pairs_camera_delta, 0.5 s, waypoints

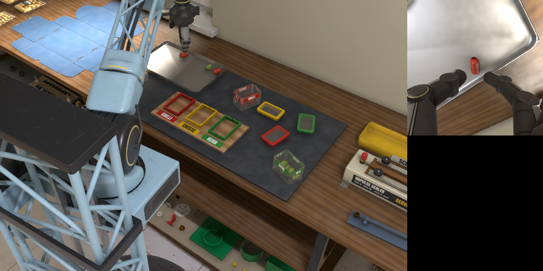R -79 -369 1852, 0 73 69, -20 -67 71, 28, tips 0 -27 176, 30 124 157, 0 24 178, -30 125 157. Base. Camera 1119, 0 -71 -70

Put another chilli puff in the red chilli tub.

position x=-2 y=+31 z=+30 rotation rx=+0.9 ry=-6.0 rz=-5.9 grip=+1 thumb thumb_x=+0 thumb_y=+0 thumb_z=+0 index index_x=+0 index_y=+0 index_z=+1 middle middle_x=+0 middle_y=+0 middle_z=+0 ring ring_x=+0 ring_y=+0 ring_z=+0 | base forward=+0 left=+0 turn_left=+0.0
